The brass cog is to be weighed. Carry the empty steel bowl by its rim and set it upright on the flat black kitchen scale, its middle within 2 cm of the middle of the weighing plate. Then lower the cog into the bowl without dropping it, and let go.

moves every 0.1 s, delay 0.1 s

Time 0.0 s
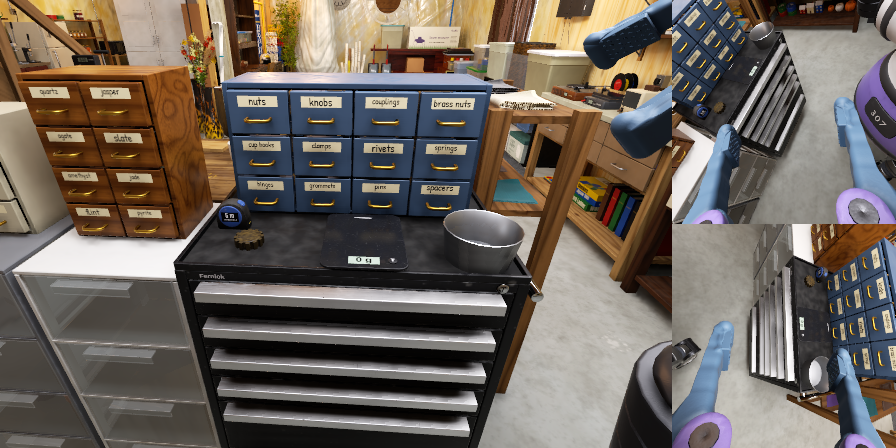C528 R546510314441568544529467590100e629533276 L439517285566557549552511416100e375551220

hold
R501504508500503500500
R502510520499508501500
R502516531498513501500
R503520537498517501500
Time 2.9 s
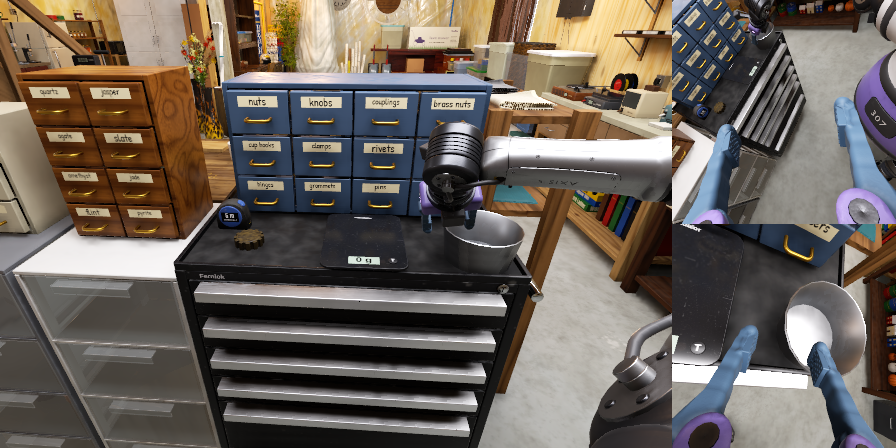C528 R551578392525576561597480486056e609531324 L439517285566557549552511416100e375551220

R505515513
R508523520
R510528523500500500480
R508525520
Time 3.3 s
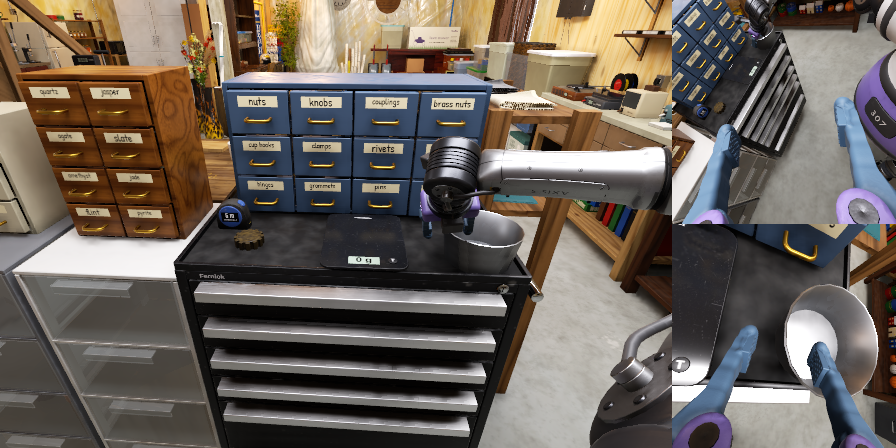C528 R554587400525576560597480486056e609535326 L439517285566557549552511416100e375551220

R505517514
R503508507
R501502502
hold
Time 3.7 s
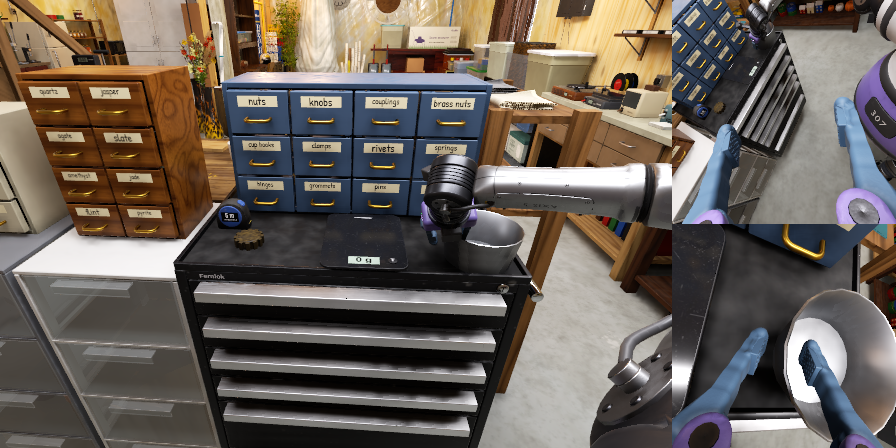C528 R556592404525576560597480486036e608538327 L439517285566557549552511416100e375551220

R500500500500500500464
R500500500
hold
hold
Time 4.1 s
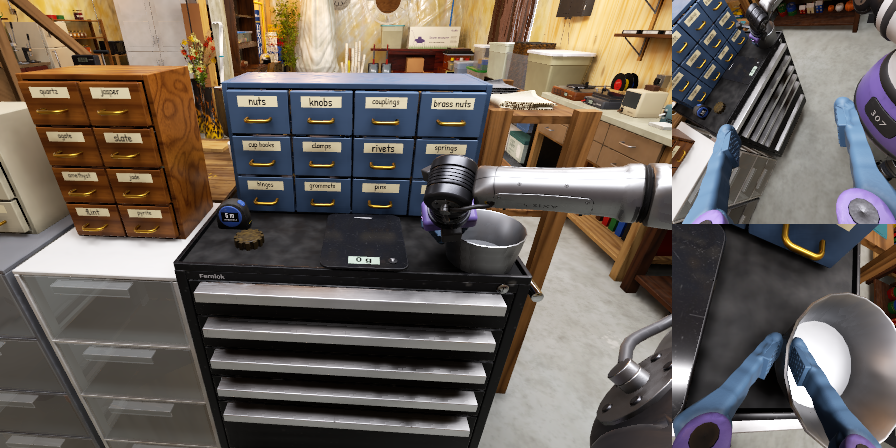C528 R556592404525576560597480486005e608538327 L439517285566557549552511416100e375551220

hold
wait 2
R500498500
R500493500
R499486500
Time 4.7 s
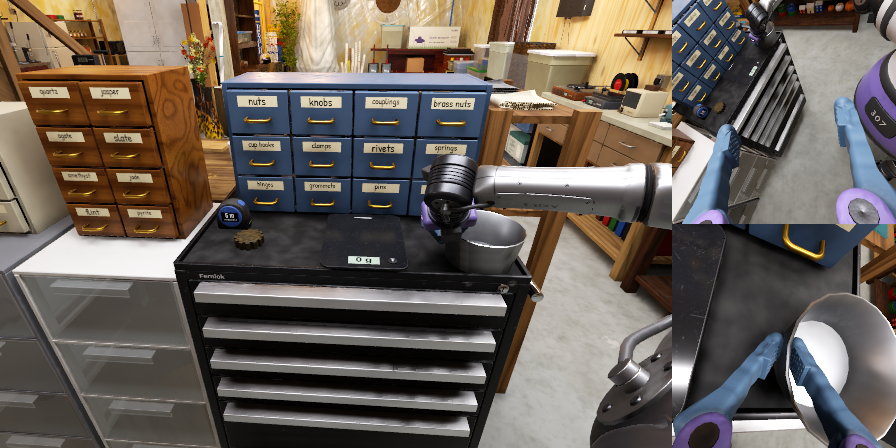C528 R556591404524576560597480486005e608537327 L439517285566557549552511416100e375551220

R496478500
R493473500
R489477501
R487484502
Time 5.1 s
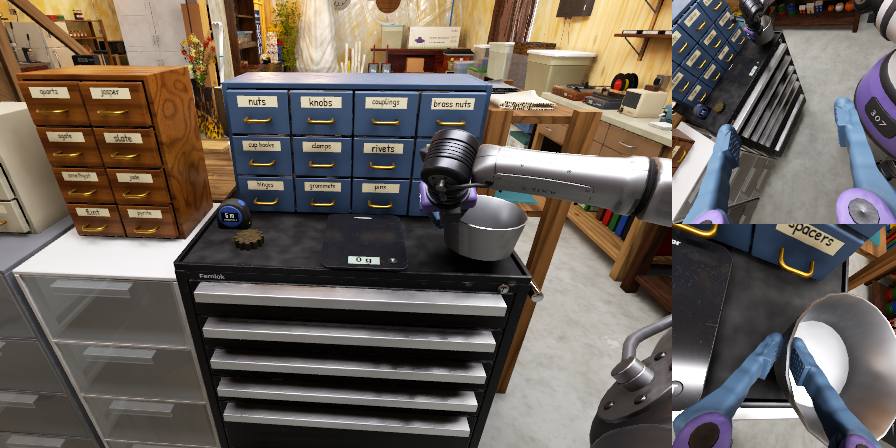C528 R552581404524576560597480486005e607543329 L439517285566557549552511416100e375551220

R491493502
R497498501
hold
hold
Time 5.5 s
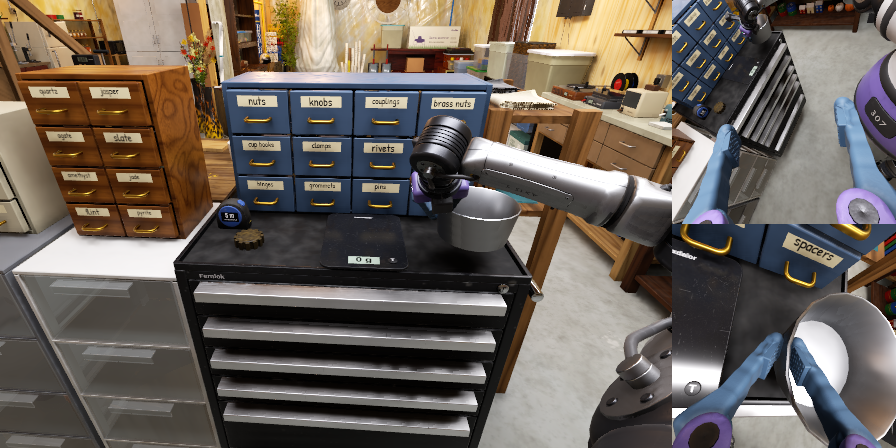C528 R550579405524576560597480486005e604550331 L439517285566557549552511416100e375551220

R487500502500497499500
R472501504500494499500
R459501506500492500500
R452500507501490500500
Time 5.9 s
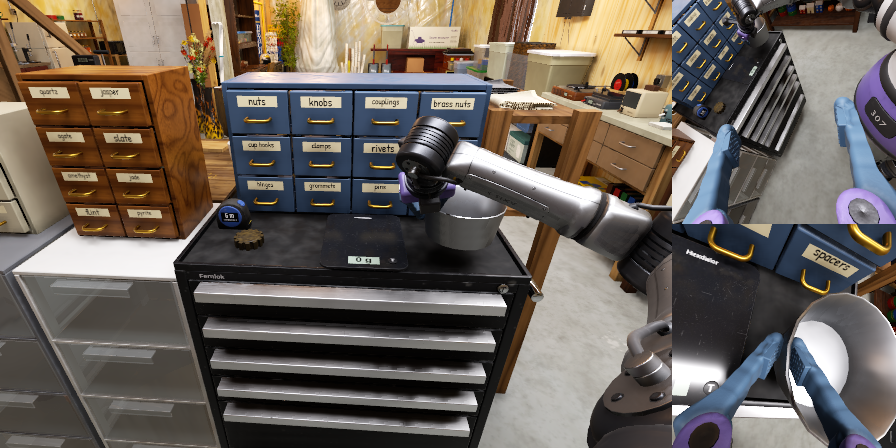C528 R542579406521576562598480492005e599558334 L439517285566557549552511416100e375551220

R448500507501489500500e463519518
R448500507501490500500e464509517
R448501508500490500500e465503516
R451503508500491500500e467501514
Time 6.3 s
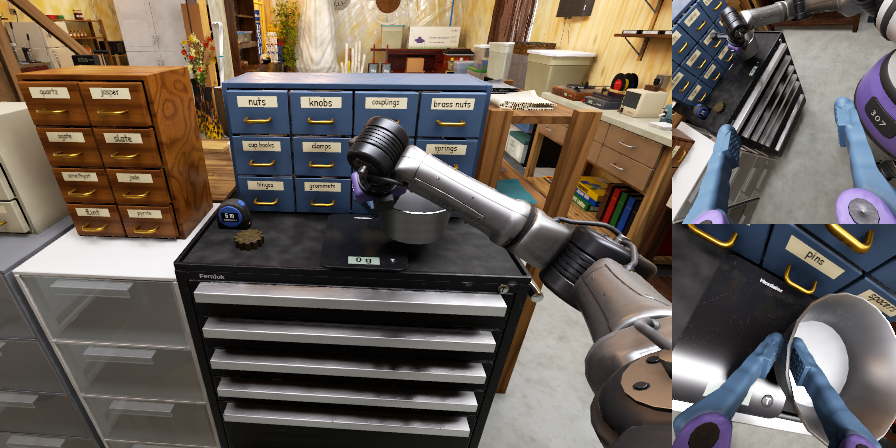C528 R516580410510576564598480509005e578568344 L439517285566557549552511416100e375551220

R458506508501495500500e469501511
R466510508e474499508
R476513508e482500505
R485515508
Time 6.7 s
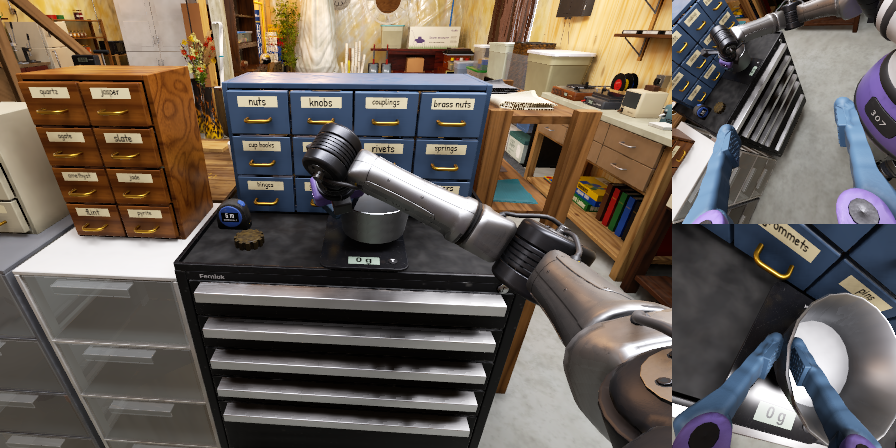C528 R501584414507575565597479513005e566568348 L439517285566557549552511416100e375551220

R493513506
R497508503
R499503501
R500501500
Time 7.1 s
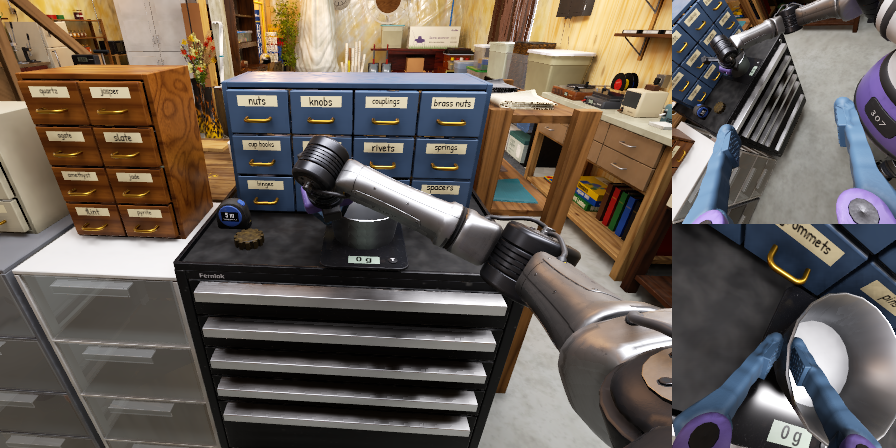C528 R498588415507575565597480513005e564569348 L439517285566557549552511416100e375550220

hold
hold
R500501500500500500532
hold
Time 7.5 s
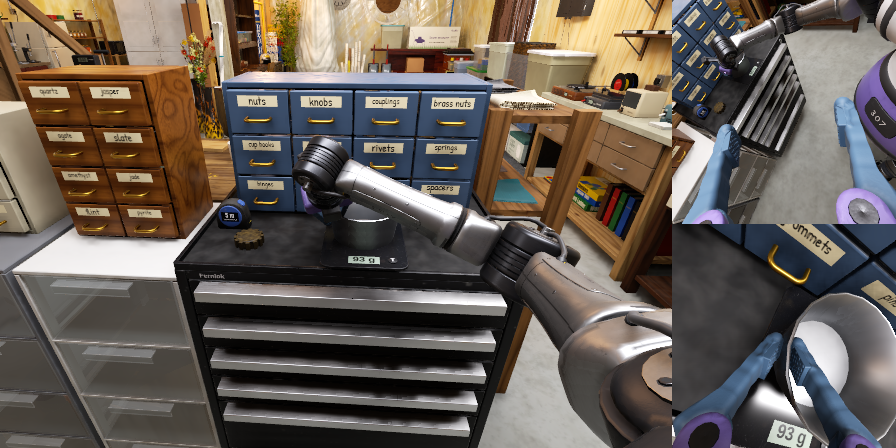C528 R498588415507575565597480513005e564569348 L439517285566557549552511416100e375550220

hold
R500500500
hold
hold
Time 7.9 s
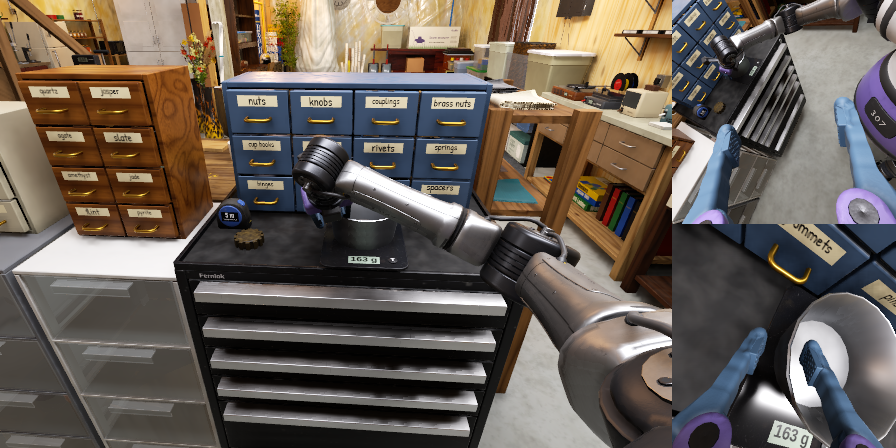C528 R498588415507575565597480513038e564569348 L439517285566557549552511416100e375550220

R500495499
R500486497
R498476493500499500500e499487504
R494467489499497501500e500481505
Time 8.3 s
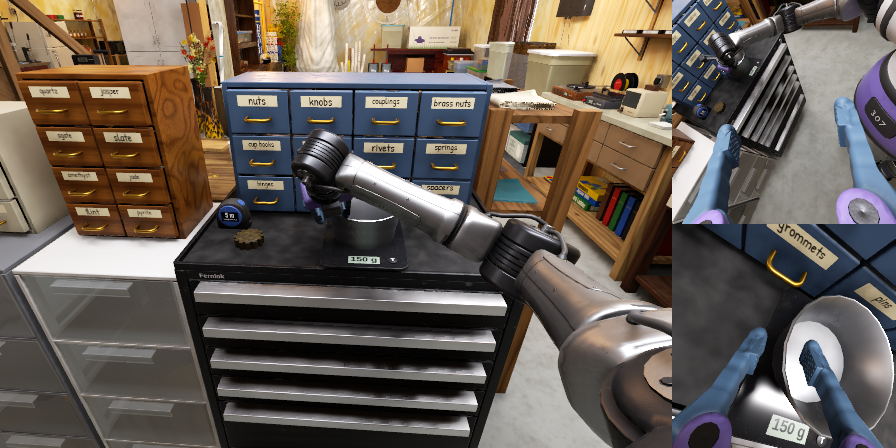C528 R498582414507575565597480513038e564567349 L439517285566557549552511416100e375550220

R483470487498495502500e492486505
R467484487497492504500
R456496487496490505540
R453502488496490505540
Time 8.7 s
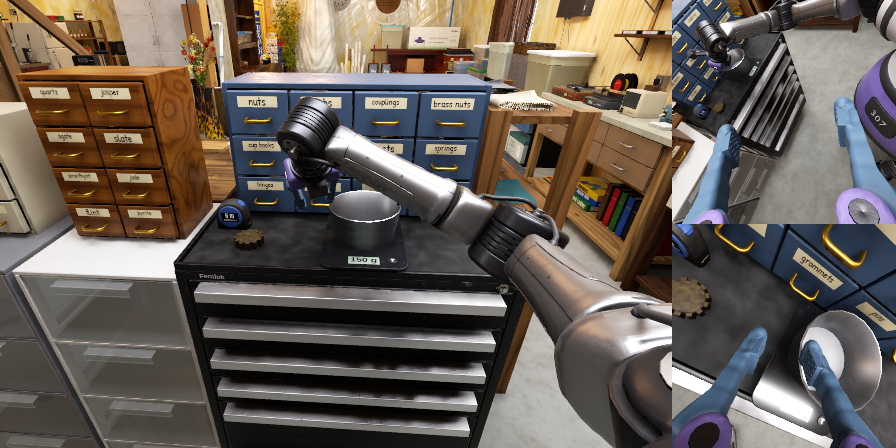C528 R485574408495578562596486525038e557563351 L439517285566557549552511416100e375551220

R452507490496490505540
R453511494496489505540
R457516498497490505527
R464521503497491504500
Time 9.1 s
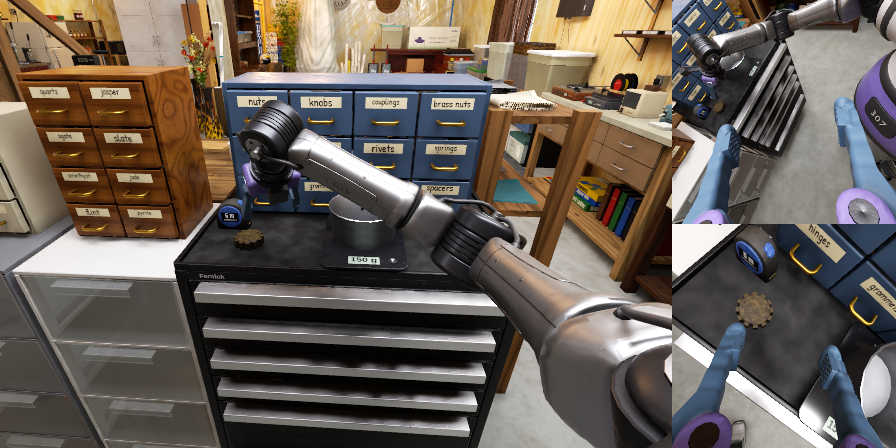C528 R467578405482581556592494539084e547565351 L439517285566557549552511416100e375551220

R475522507497492504500
R486518509498494503500
R494511507499496502500
R498505503
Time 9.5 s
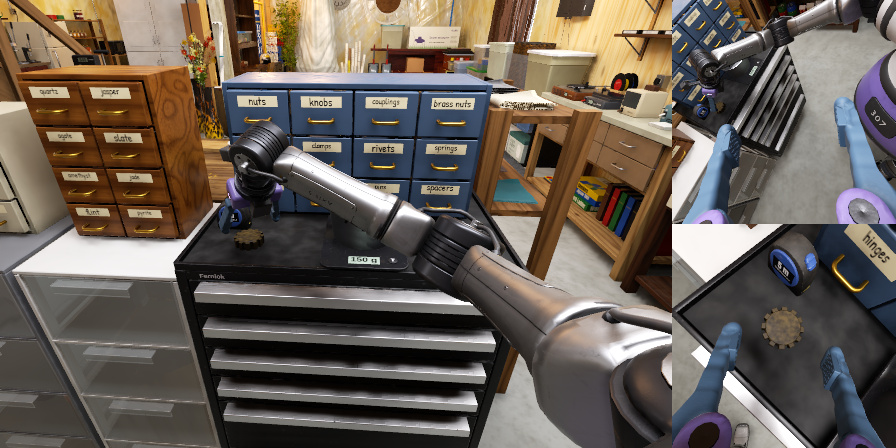C528 R456586408472582550587500549086e541568350 L439517285566557549552511416100e375551220

hold
hold
hold
R497509506
R494519512
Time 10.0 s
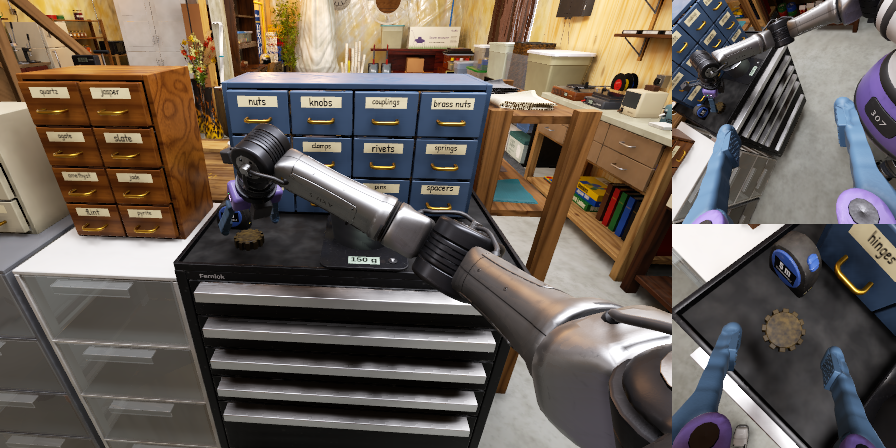C528 R456587409472582550587500549086e540568350 L439517285566557549552511416100e375551220

R493524515
R493524515501500500490
R494518511
R496511506
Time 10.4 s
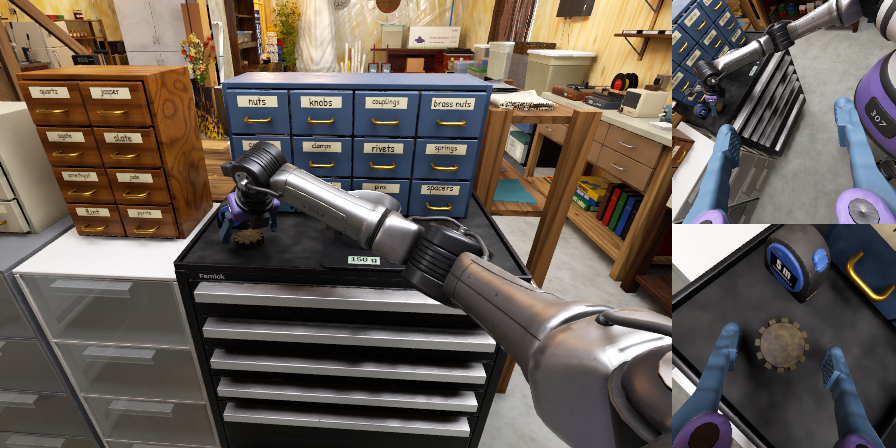C528 R454596414472582551587500549086e537570349 L439517285566557549552511416100e375551220

R498504503
hold
hold
R500500500500500500469
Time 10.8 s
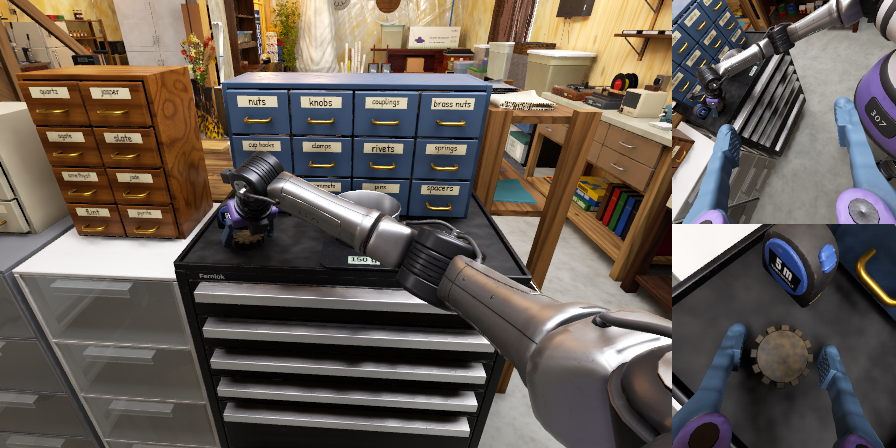C528 R452599416472581551587499549076e535571348 L439517285566557549552511416100e375551220

hold
hold
hold
hold
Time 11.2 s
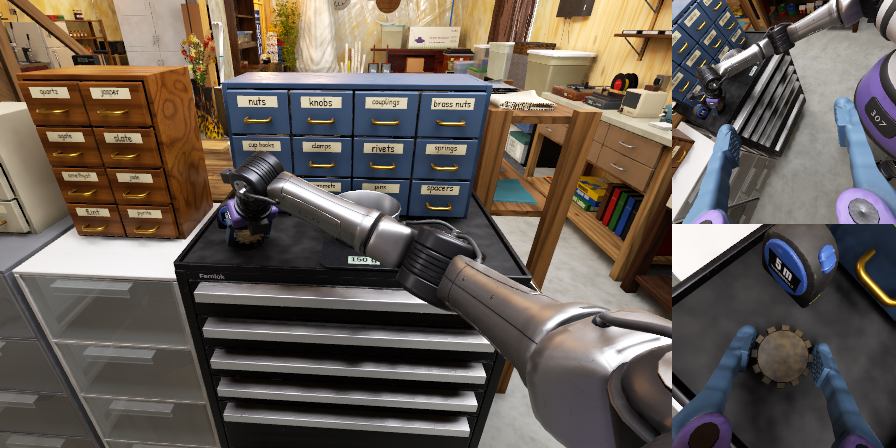C528 R452599416472581551587499549059e535571348 L439517285566557549552511416100e375551220

hold
R500491500
R501481500
R506470500
R512465500
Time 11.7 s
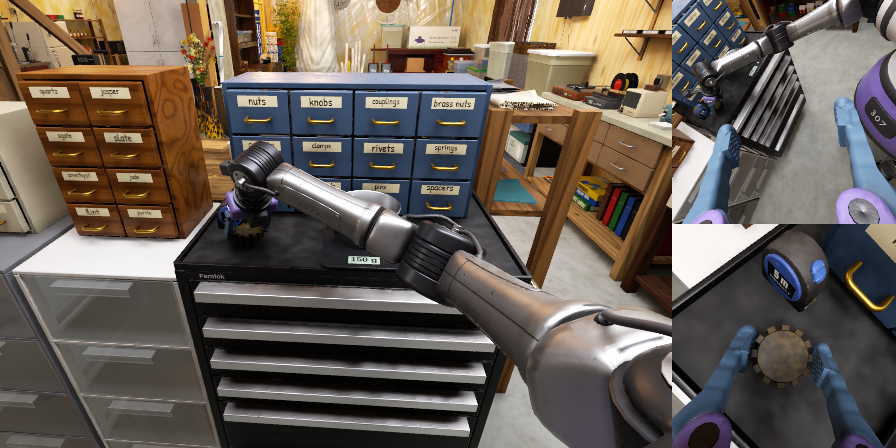C528 R453594416472581551587499549059e535569349 L439517285566557549552511416100e375551220

R515469500
R516479500
R510489501
hold
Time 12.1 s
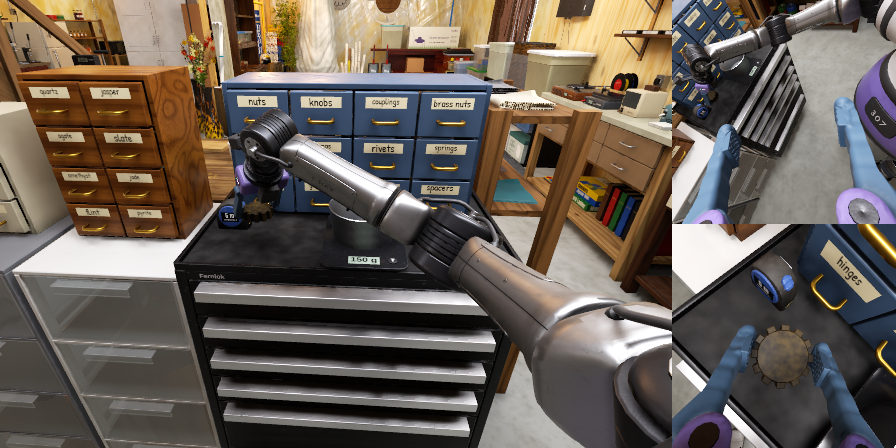C528 R459582416472581551587500549059e540564351 L439517285566557549552511416100e375551220

hold
hold
R512495500500502500500
R525489500500504500500
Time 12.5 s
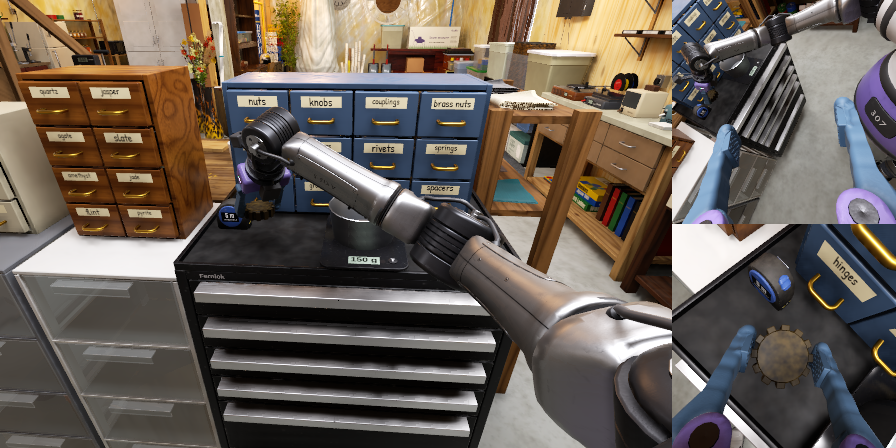C528 R460582416472581551587499549059e540564351 L439517285566557549552511416100e375551220

R536486501499505500500
R542485501499506500500
R546486501500507500500
R548489501500507500500
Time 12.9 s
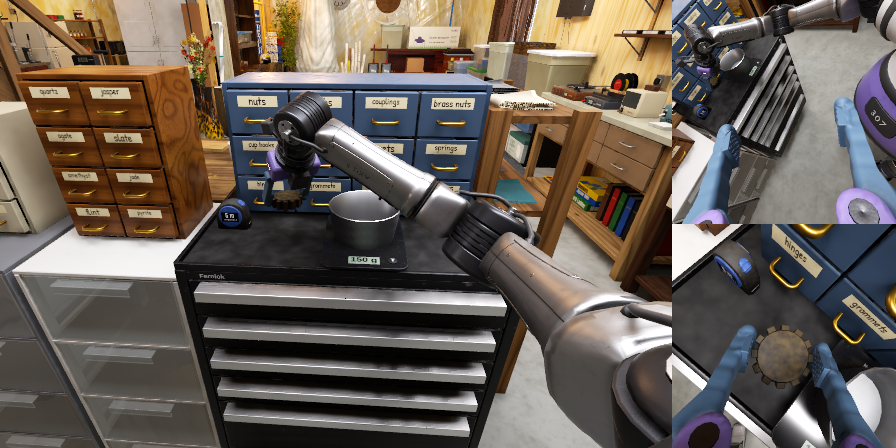C528 R479575417477581554592500540059e555563351 L439517285566557549552511416100e375551220

R549492500500507500500
R550494500500506500500
R549498500499505500500
R547503500499505500500
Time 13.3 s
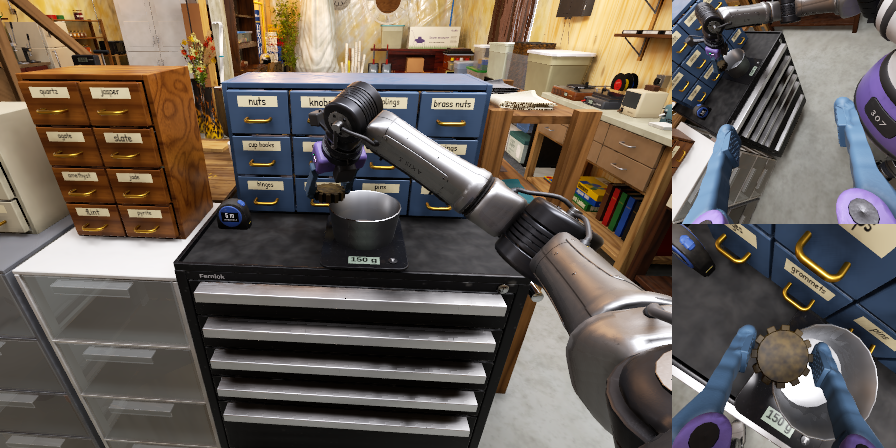C528 R499572417481581556595500532059e569561349 L439517285566557548552511416100e375551220

R539516501
R529528502
R515533502
R505532502
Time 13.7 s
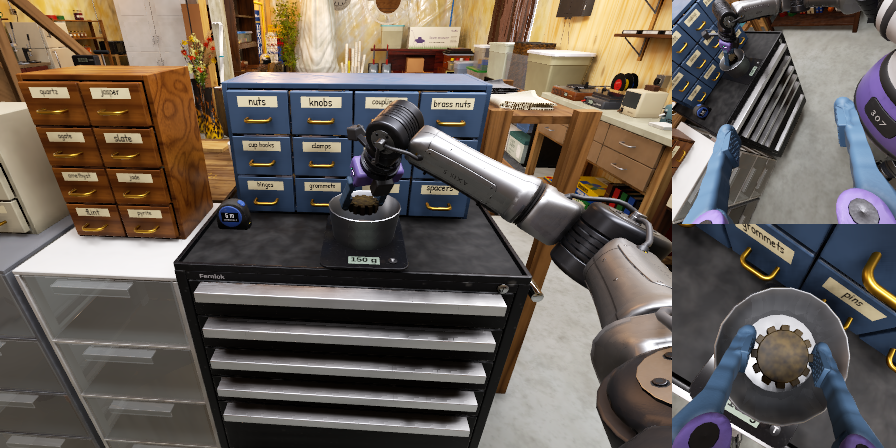C528 R514581418483581556596500528059e584560343 L439517285566557549552511416100e375551220

R500528501
R500522501
R500514500
R500508500
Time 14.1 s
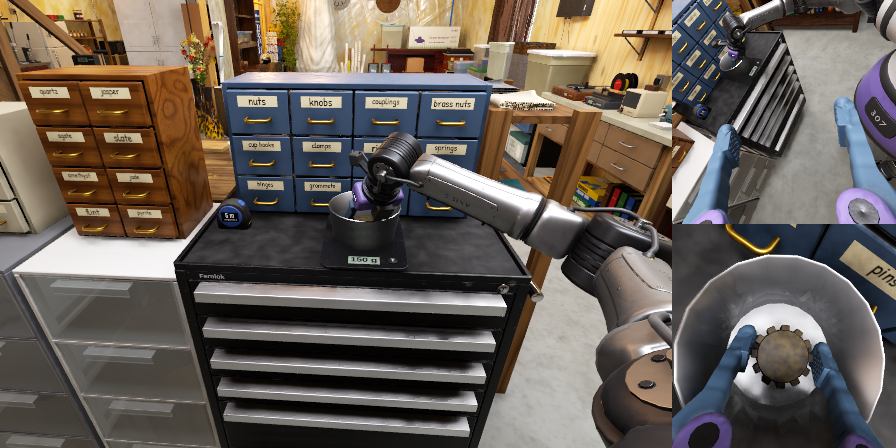C528 R515593418483581556596500528059e587563341 L439517285566557549552511416100e375551220

R500504500
hold
hold
R499501500500500500517
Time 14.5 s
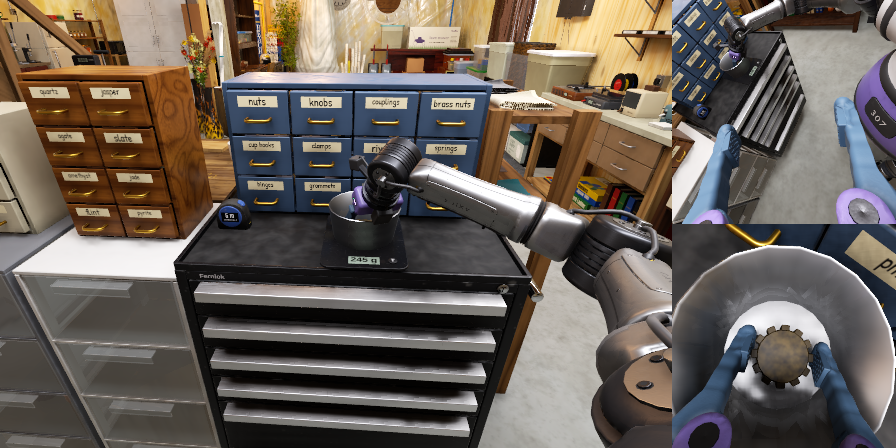C528 R515594418483581556596500529059e587563341 L439517285566557549552511416100e375551220

hold
hold
hold
R501494500
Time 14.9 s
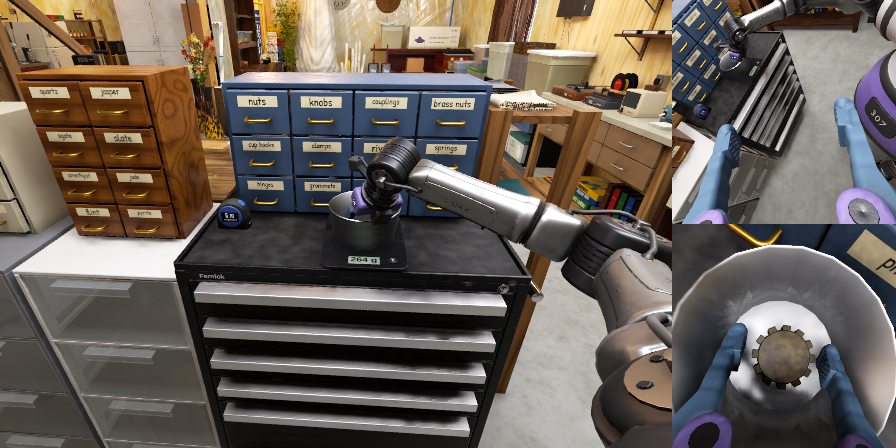C528 R514594418483581556596500529076e587563341 L439517285566557549552511416100e375551220

R501485499
R500474498
R500464497
R502458493501500500500
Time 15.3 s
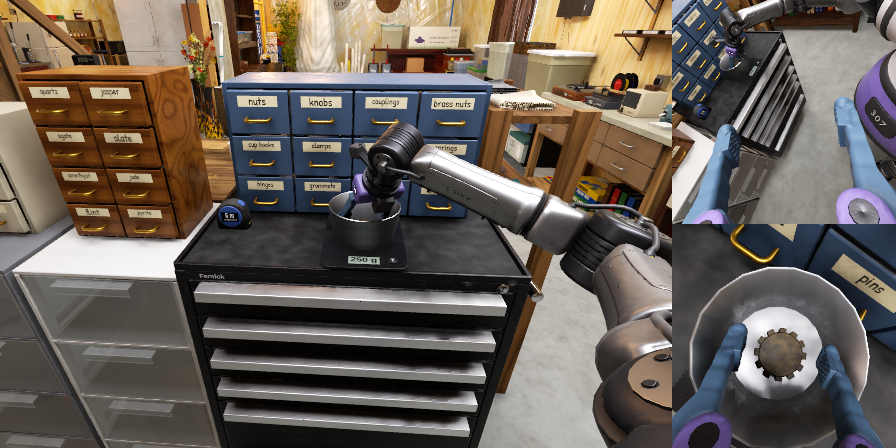C528 R515585418483581556596500528076e587562341 L439517285566557549552511416100e375551220

R504456487503500500500
R506459480503500501500
R508467474503500501500
R508475474503500501500
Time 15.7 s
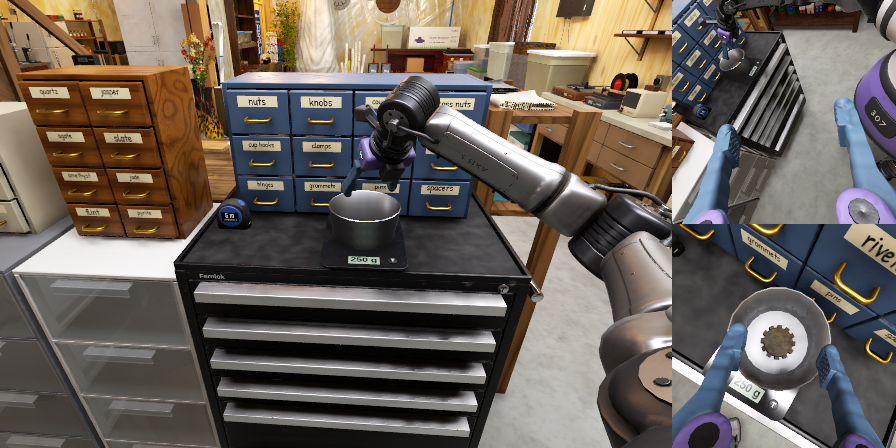C528 R517565409482578560596500528076e591555341 L439517285566557549552511416100e375551220

R506482479503500501500
R504489488
hold
R500500500
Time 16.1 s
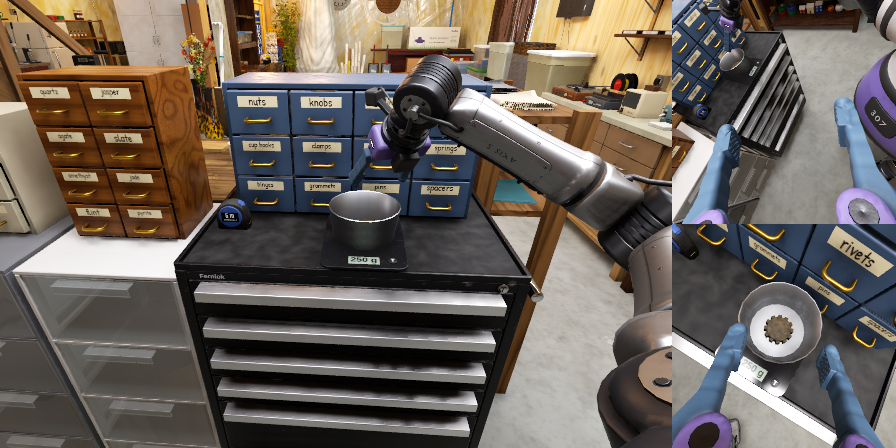C528 R519560403482576562596500528076e595553338 L439517285566557549552511416100e375551220

hold
hold
hold
hold
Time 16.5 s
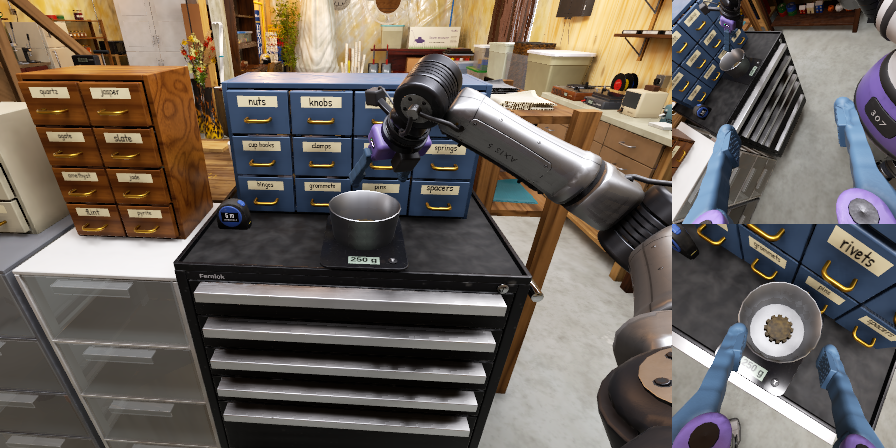C528 R519560403482577562596500528076e595553338 L439517285566557549552511416100e375551220

hold
hold
hold
hold
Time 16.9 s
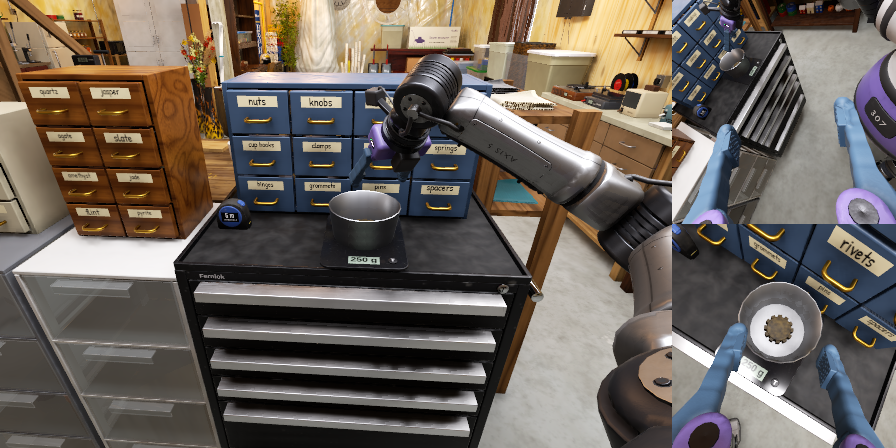C528 R519560403482577562596500528076e595553338 L439517285566557549552511416100e375551220

hold
hold
hold
hold
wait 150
done
